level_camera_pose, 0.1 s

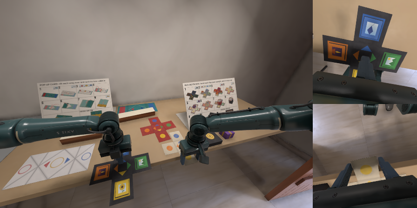R 158 466 292, 1 100 0, -97 1 -26, 70. L -154 436 268, 1 100 -1, 97 -1 23, 0. Base. Camera 1277, 0 50 87, 100 0 0
R539617323501600500403501474070 L462609317501600499597499523000 B500500500

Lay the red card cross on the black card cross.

R539617323501600500403501474067 L462609317501600499597499523001
